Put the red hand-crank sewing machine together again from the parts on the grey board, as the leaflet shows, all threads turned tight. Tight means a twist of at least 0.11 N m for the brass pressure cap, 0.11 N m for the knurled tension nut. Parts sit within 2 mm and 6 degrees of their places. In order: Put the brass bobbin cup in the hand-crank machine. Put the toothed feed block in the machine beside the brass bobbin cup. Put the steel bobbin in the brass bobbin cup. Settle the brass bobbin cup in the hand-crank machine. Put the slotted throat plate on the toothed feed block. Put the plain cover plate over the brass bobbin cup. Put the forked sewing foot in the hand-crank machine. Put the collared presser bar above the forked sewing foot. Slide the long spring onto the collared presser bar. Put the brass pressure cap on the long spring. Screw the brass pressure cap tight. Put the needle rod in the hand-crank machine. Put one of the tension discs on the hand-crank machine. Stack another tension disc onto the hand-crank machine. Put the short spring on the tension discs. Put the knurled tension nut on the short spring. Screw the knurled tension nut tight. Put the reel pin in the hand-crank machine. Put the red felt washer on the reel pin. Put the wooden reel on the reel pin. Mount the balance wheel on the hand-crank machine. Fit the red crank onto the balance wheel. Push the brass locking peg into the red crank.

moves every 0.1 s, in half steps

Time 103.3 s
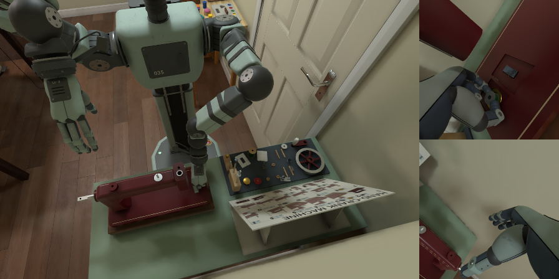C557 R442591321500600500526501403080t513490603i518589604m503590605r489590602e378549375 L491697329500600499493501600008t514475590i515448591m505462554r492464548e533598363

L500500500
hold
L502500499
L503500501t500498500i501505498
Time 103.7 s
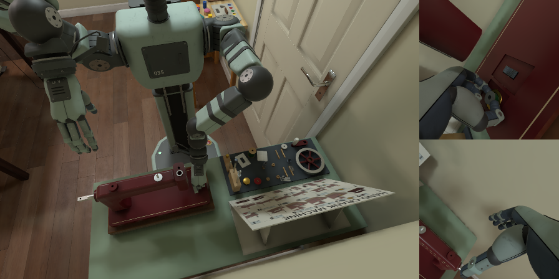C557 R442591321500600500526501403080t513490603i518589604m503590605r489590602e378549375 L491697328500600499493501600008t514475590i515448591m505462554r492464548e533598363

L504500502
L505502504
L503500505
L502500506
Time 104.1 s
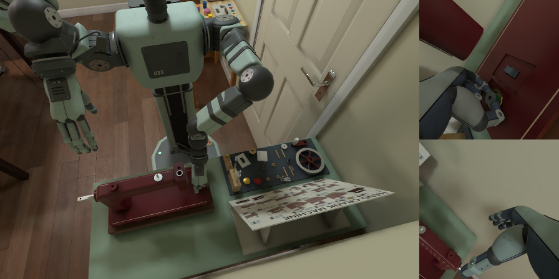C557 R442591321500600500526501403080t513490603i518589604m503590605r489590602e378549375 L492697328500600499493501600008t514476591i515448591m505462554r492464548e533598363

L500500507
L499500506
L498500504
L497500502
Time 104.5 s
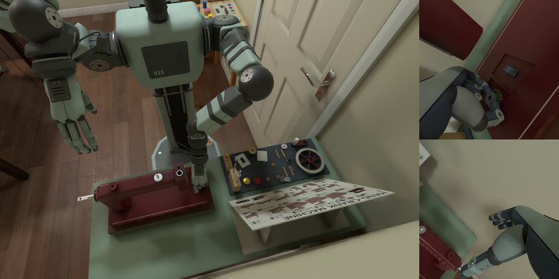C557 R442591320500600501526501403080t513490603i518589604m503590605r489590602e378549375 L492697329500600499493501600008t514476591i515448591m505462554r492464548e533598363

L498500501
hold
L501500502
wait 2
Lt501498499i501503499
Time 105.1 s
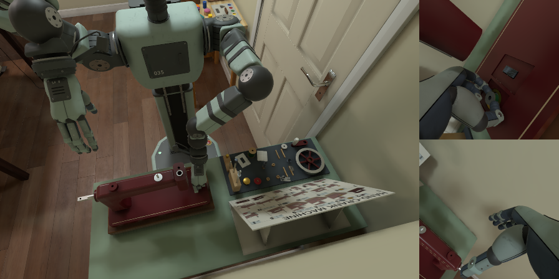C557 R442591321500600500526501403080t513490603i518589604m503590605r489590602e378549375 L491697329500600499493501600008t514476591i515448591m505462554r492464548e533598363

Lt500499500i500501500
Lt500501500i500499500
L501500502
Lt500502500i500499500
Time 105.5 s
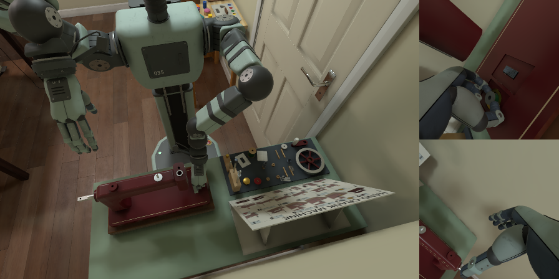C557 R442591321500600501526501403080t513490603i518589604m503590605r489590602e378549375 L491697329500600499493501600009t514476590i515447592m505462554r492464548e533598363

Lt500502500i500499499
L502500503t499506501i499495500
Lt500508502i499492500m500501504r500501503
Lt500508501i499494500m500501506r500501504
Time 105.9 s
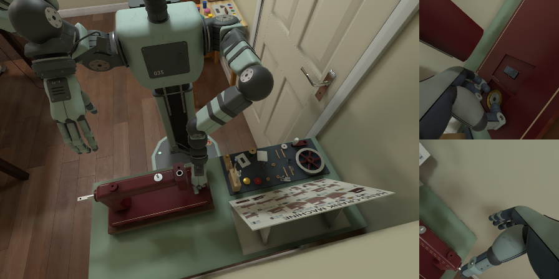C557 R442591320500600501526501403080t513490603i518589604m503590605r489590602e378549375 L492697328500600499493501600015t513480590i514441592m505463556r492465550e533597363

Lt500507500i499498500m500501506r500501505
L501498504m500500504r500501504
L501488504t500502500m500500503r500501504
L501478504t500498500i500503499m500500501r500500501
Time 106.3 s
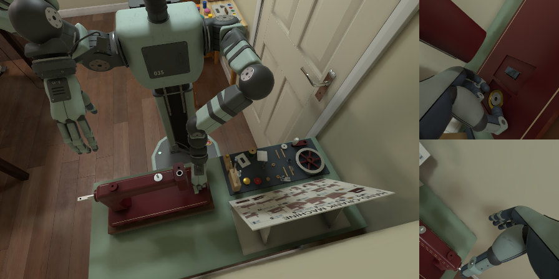C557 R442591320500600501526501403080t513490603i518589604m503590605r489590602e378549375 L492696329500600499493501600020t513485590i514440592m505464562r492466555e533597363

L501470502t501494500i501504499m500500498r500500498
L501472502
L501484502t501499500i500498500m500500501r500500501
hold
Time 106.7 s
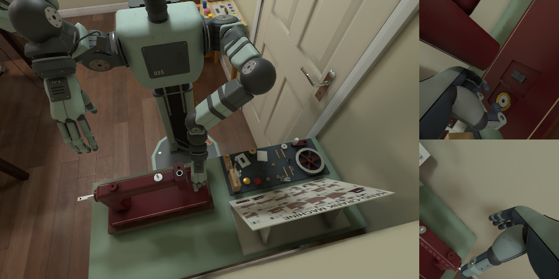C557 R442591321500600500526500403080t513490603i518589604m503590605r489590602e378549375 L492691329500600499493501600014t514480590i515443591m505464561r492466554e533593364

Li499497501
hold
L499504503t500498500i500503500
L499514503t500496500i501505500
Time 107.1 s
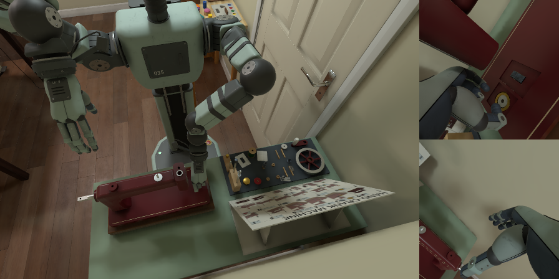C557 R442591321500600501526501403080t513490603i518589604m503590605r489590602e378549375 L491692329500600499493501600015t514480590i514442592m505464562r492466555e533593364

L499520503t500496500i501505500
L499522503t500496500i500505500
L499518503i500505500
Li500505500
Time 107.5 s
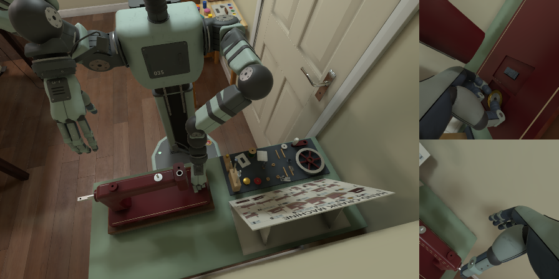C557 R442591320500600501526501403080t513490603i518589604m503590605r489590602e378549375 L491696329500600499493501600007t514476590i515448592m505464562r492466555e532597363

Lt500498500i501505500
Lt500497500
Lt500497500
Lt500497500
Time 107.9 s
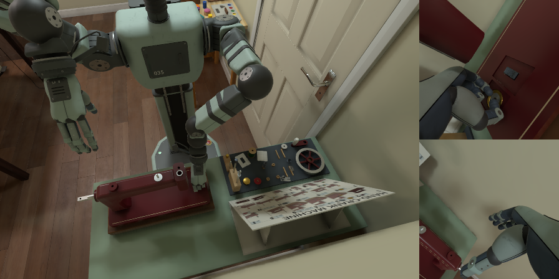C557 R442591321500600500526501403080t513490603i518589604m503590605r489590602e378549375 L491696329500600499493501600003t515473590i516452592m505464562r492466555e532597363

Lt500497500
Lt500496500
L501500502t500499499i500502499
L502504503t500498498i500505498m500500498r500500498
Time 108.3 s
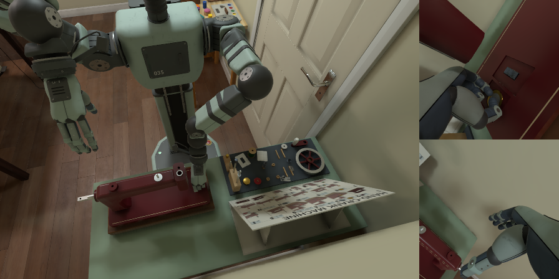C557 R442591321500600500526501403080t513490603i518589604m503590605r489590602e378549375 L491697329500600499493501600000t515470590i516453591m505464562r492466555e532597363

L501506504t500499500i499500500m500499500r500500501
L499506503t500499500i500501500m500499500r499500500
L501506502t500501501i500498501m500500501r500500501
L501506502t500499501
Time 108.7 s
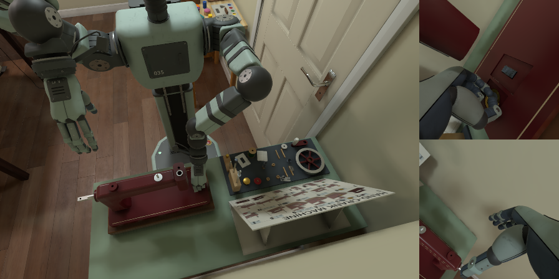C557 R442591321500600500526500403080t513490603i518589604m503590605r489590602e378549375 L491698329500600499493501600000t515469590i516454591m505463562r491466555e532598363

L501498504
L501498504i499498502
Li499499501
hold
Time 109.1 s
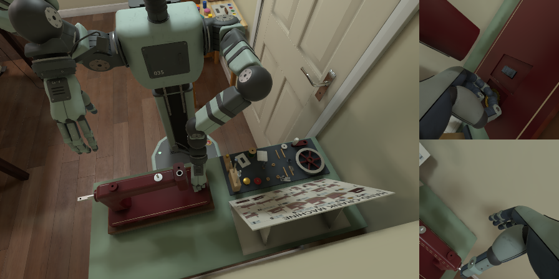C557 R442591320500600501526501403080t513490603i518589604m503590605r489590602e378549375 L491698329500600499493501600000t515468591i516453591m505463562r492466555e532598363

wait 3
Li500499501
L501500502
L503500501i500498501
L504500499501500502500
L506500501
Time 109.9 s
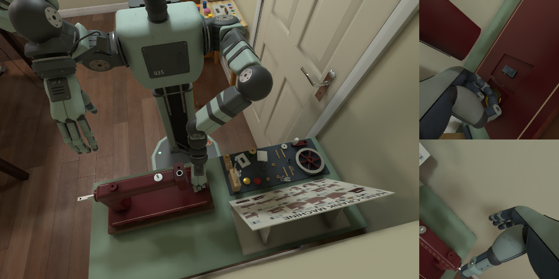C557 R442591321500600500526500403080t513490603i518589604m503590605r489590602e378549375 L491698329500600500493500600000t515468591i516453592m505463562r492466555e533597363

hold
L503502505i499499500
hold
L499502506
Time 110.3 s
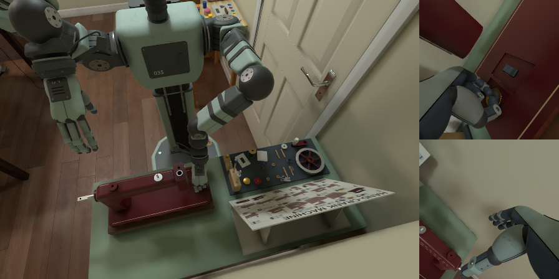C557 R442591321500600500526501403080t513490603i518589604m503590605r489590602e378549375 L492698329500600500493500600000t515468591i515452591m505463562r492466555e533597363

L498500504
L497500502
L497502499
hold
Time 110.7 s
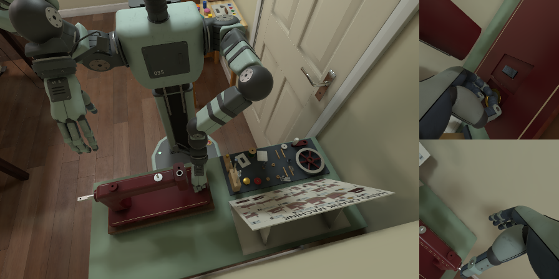C557 R442591321500600500526501403080t513490603i518589604m503590605r489590602e378549375 L491698329500600500493500600000t515468591i515452591m505463562r492466555e533598363

L500500500i499500502
L503500501
L504502499
L505502504
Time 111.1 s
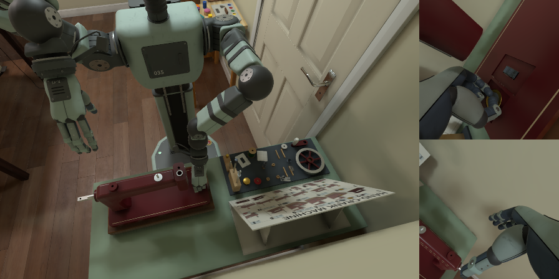C557 R442591321500600500526500403080t513490603i518589604m503590605r489590602e378549375 L492698328499600499493500600000t515468591i516454592m505464562r492466555e533597363

Li499498501
Li499498501
L501500504
Li499498501
hold
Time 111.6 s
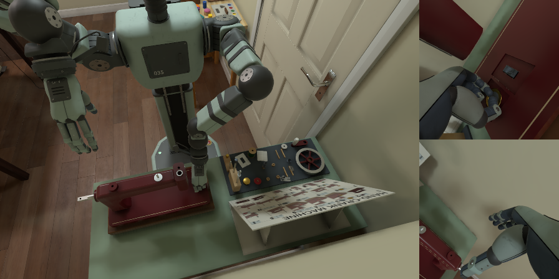C557 R442591321500600501526501403080t513490603i518589604m503590605r489590602e378549375 L492698329500600500493500600000t515468591i515453592m505463562r492466555e533597363

hold
L501488502
L501474502
L499466503497500499500i500500499
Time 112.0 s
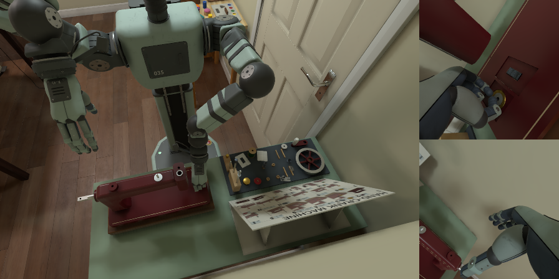C557 R442591320500600501526501403080t513490603i518589604m503590605r489590602e378549375 L492694329500600500493500600000t515468591i515451593m505463562r492466555e533595363

L499464503i500501499
L501476502
hold
hold
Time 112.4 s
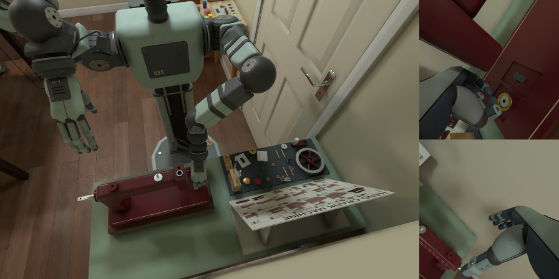C557 R442591321500600500526500403080t513490603i518589604m503590605r489590602e378549375 L492690329500600499493501600000t515468591i515452592m505463562r492466555e533592364

hold
L499512503502500499500
L499524503
L499528503
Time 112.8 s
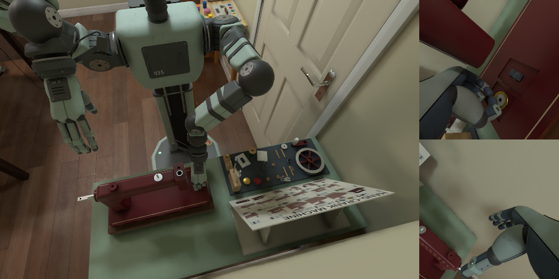C557 R442591321500600501526501403080t513490603i518589604m503590605r489590602e378549375 L492694329501600500493500600000t515468591i515452592m505463562r492466555e532594364

L499522503
L499514503
hold
hold
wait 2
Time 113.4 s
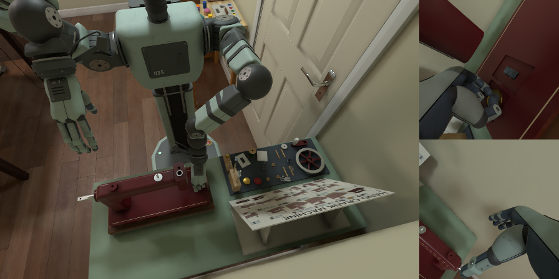C557 R442591321500600500526501403080t513490603i518589604m503590605r489590602e378549375 L491697329501600500493501600000t515468591i515452592m505463562r492466555e532596363

L501500502
L501504502
L501506504
L501506504
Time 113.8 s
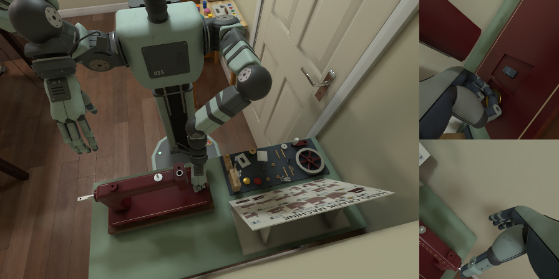C557 R442591320500600500526501403080t513490603i518589604m503590605r489590602e378549375 L491698329500600499493501600000t515468591i515452592m505463562r492466555e532597363

L501506502
L501498502
hold
hold
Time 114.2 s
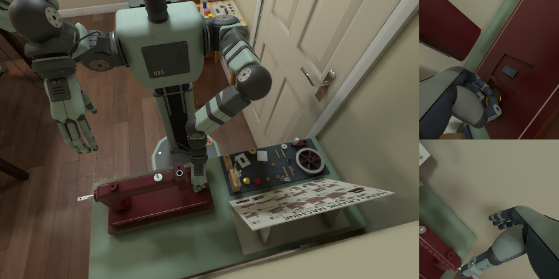C557 R442591321500600500526501403080t513490603i518589604m503590605r489590602e378549375 L491698329500600499493501600000t515468591i515453592m505463562r492466555e532597363

hold
hold
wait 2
L502500503499500503500
hold
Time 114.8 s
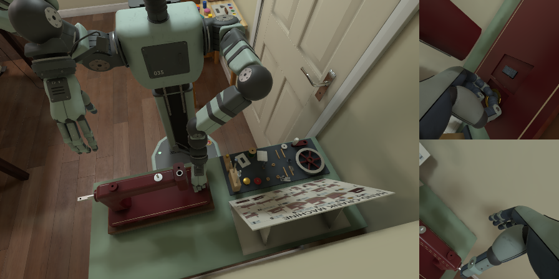C557 R442591321500600500526501403080t513490603i518589604m503590605r489590602e378549375 L491698329499600499493501600000t515468591i515453591m505463562r492466555e532597363

L505502504
L505502504
L503502505
L500500507
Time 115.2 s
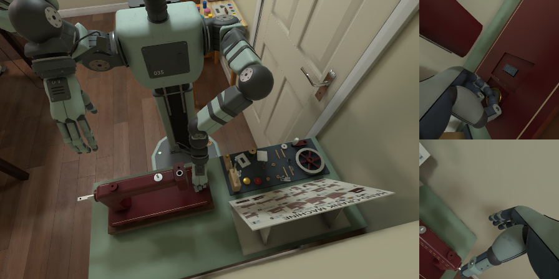C557 R442591321500600500526500403080t513490603i518589604m503590605r489590602e378549375 L492698329499600499493501600000t515468590i515453591m505463562r492466555e533597363

L497500507t500501500
L495500503
L496502501
L496502498
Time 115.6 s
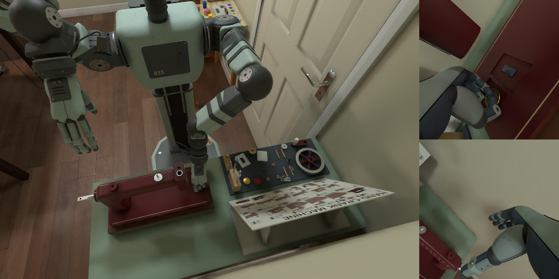C557 R442591321500600500526501403080t513490603i518589604m503590605r489590602e378549375 L491698329499600499493501600000t514468590i515453591m505463562r492466555e532597363

L499500498t500501501
L501500497
L505500497
L506500498t501501501i500499501
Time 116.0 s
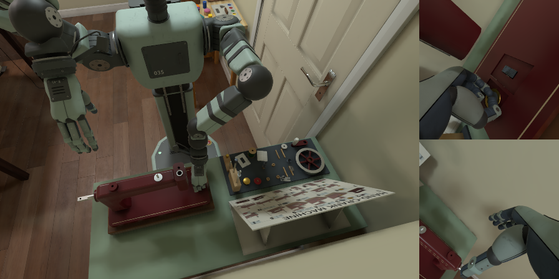C557 R442591321500600500526500403080t513490603i518589604m503590605r489590602e378549375 L491698329499600500493500600000t514469590i516454591m505464562r492466555e532597363

L506500501
L505500504
L502500503i500498501
L498502504i499498501
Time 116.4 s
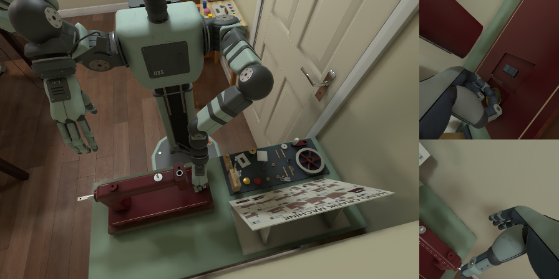C557 R442591320500600501526501403080t513490603i518589604m503590605r489590602e378549375 L492698329499600499493501600000t516469591i516453592m505464562r492466555e533597363

Lt499501501
Li499498501
hold
Li499498501
L499500503
L499488503t499502500
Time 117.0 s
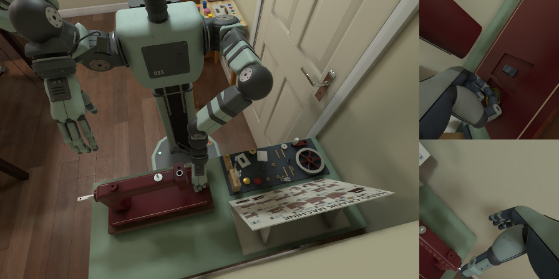C557 R442591321500600500526501403080t513490603i518589604m503590605r489590602e378549375 L492698329499600500493500600000t515468591i515452592m505464562r492466555e532597363

L499474503i499498501
L501466502499500498500t499500500i500499500
L501466504t500499500i500501500
L499476503i500501499
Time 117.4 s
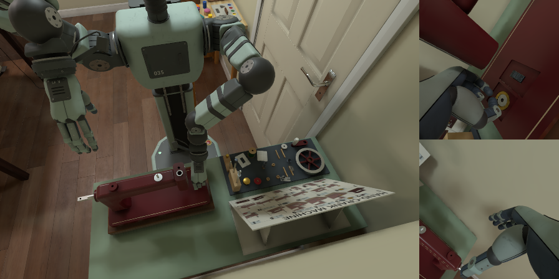C557 R442591321500600500526501403080t513490603i518589604m503590605r489590602e378549375 L491691329500600499493501600000t514469591i515452592m505463562r492466555e532592364

hold
hold
hold
hold
hold
